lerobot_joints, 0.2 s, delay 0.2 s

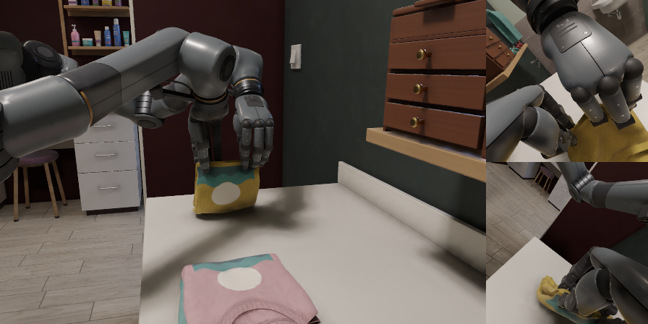R joints 67 30 -49 95 94 -78 -38, 516 89 125, 4 1 -100, -32 95 0, 2, tips 15 36 124, 24 54 126, 6 56 125, -13 48 121. L joints 45 48 -27 102 83 -77 -18, 599 121 125, -3 -8 -100, -42 90 -6, 1, tips 17 -35 123, 24 -53 126, 6 -53 126, -13 -47 121. Torso joints 544. Base. Camera 706 -634 310, -15 96 -24, 99 15 -1
{"right_j1.pos": 66.6, "right_j2.pos": 30.3, "right_j3.pos": -49.1, "right_j4.pos": 95.4, "right_j5.pos": 94.2, "right_j6.pos": -77.8, "right_j7.pos": -38.4, "right_grip.pos": 3, "right_thumb_x.pos": 14.9, "right_thumb_y.pos": 36.3, "right_thumb_z.pos": 124.0, "right_index_x.pos": 24.1, "right_index_y.pos": 54.5, "right_index_z.pos": 125.6, "right_middle_x.pos": 5.6, "right_middle_y.pos": 56.0, "right_middle_z.pos": 124.9, "right_ring_x.pos": -12.7, "right_ring_y.pos": 48.3, "right_ring_z.pos": 120.9, "left_j1.pos": 44.9, "left_j2.pos": 48.0, "left_j3.pos": -26.9, "left_j4.pos": 101.8, "left_j5.pos": 83.5, "left_j6.pos": -77.1, "left_j7.pos": -17.9, "left_grip.pos": 1, "left_thumb_x.pos": 16.9, "left_thumb_y.pos": -35.4, "left_thumb_z.pos": 123.3, "left_index_x.pos": 23.9, "left_index_y.pos": -52.6, "left_index_z.pos": 125.6, "left_middle_x.pos": 5.6, "left_middle_y.pos": -52.8, "left_middle_z.pos": 126.0, "left_ring_x.pos": -12.6, "left_ring_y.pos": -47.3, "left_ring_z.pos": 121.3, "t1.pos": 543.7, "forward.pos": 0.0, "left.pos": 0.0, "turn_left.pos": 0.0}

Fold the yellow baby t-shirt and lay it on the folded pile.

{"right_j1.pos": 70.5, "right_j2.pos": 32.1, "right_j3.pos": -47.6, "right_j4.pos": 96.5, "right_j5.pos": 95.7, "right_j6.pos": -82.6, "right_j7.pos": -35.9, "right_grip.pos": 0, "right_thumb_x.pos": 23.1, "right_thumb_y.pos": 80.1, "right_thumb_z.pos": 100.0, "right_index_x.pos": 22.1, "right_index_y.pos": 28.2, "right_index_z.pos": 112.5, "right_middle_x.pos": 5.6, "right_middle_y.pos": 42.0, "right_middle_z.pos": 117.9, "right_ring_x.pos": -11.9, "right_ring_y.pos": 42.4, "right_ring_z.pos": 117.9, "left_j1.pos": 46.5, "left_j2.pos": 48.2, "left_j3.pos": -24.9, "left_j4.pos": 103.2, "left_j5.pos": 85.7, "left_j6.pos": -75.6, "left_j7.pos": -16.2, "left_grip.pos": 0, "left_thumb_x.pos": 23.0, "left_thumb_y.pos": -76.5, "left_thumb_z.pos": 101.2, "left_index_x.pos": 21.9, "left_index_y.pos": -23.4, "left_index_z.pos": 110.5, "left_middle_x.pos": 5.6, "left_middle_y.pos": -36.7, "left_middle_z.pos": 116.9, "left_ring_x.pos": -12.7, "left_ring_y.pos": -47.2, "left_ring_z.pos": 121.3, "t1.pos": 543.2, "forward.pos": 0.0, "left.pos": 0.0, "turn_left.pos": 0.0}
